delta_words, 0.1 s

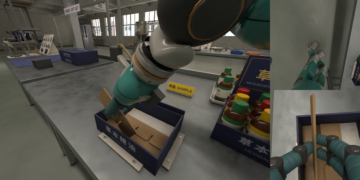R -40 165 216, -41 81 41, 66 -5 75, 0, tips 0 -8 145, 12 7 147, -12 6 146. L -459 -138 140, 0 100 0, 64 0 77, 126, tips 0 75 145, 12 -74 147, -12 -74 147. Base. Head 6 27. Camera 251, 0 45 89, 100 0 0

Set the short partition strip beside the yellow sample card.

R right 5 away 6 tipaway 0t500520489i500482491m500485492 L right 0 B500500500
